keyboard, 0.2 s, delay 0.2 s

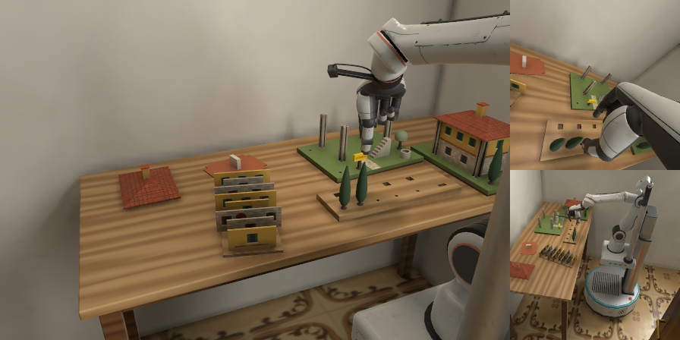R 263 422 966, 0 100 2, 17 -2 99, 35, tips 21 27 177, 21 106 179, 9 62 105, -14 57 93, -31 55 85. Base. Camera 621, -1 46 89, 100 3 0

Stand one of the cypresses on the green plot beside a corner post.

> a1 f7 s1
